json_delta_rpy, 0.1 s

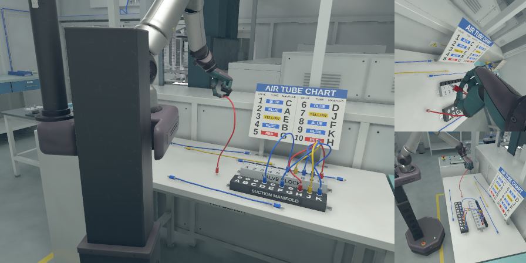R 575 -235 339, -15 -7 -99, 44 -90 0, 1, tips 18 35 106, 19 57 108, 7 45 63, -10 43 56, -22 42 51. Base. Camera -658 -224 554, 95 8 -29, 9 -100 2

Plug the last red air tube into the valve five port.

{"arm": {"position": {"x": -7.6, "y": -21.0, "z": -14.7}, "rotation": {"roll": -1.5, "pitch": 2.9, "yaw": 0.4}, "grip": 0.00}}
